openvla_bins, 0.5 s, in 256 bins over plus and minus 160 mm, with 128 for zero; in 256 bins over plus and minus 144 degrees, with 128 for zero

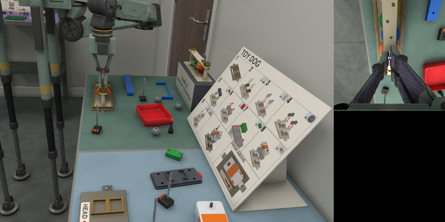R -221 -114 1036, -9 88 46, 98 0 20, 3. Base. Camera 497, 10 -88 -46

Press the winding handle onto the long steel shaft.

128 123 125 128 128 128 33 128 128 128
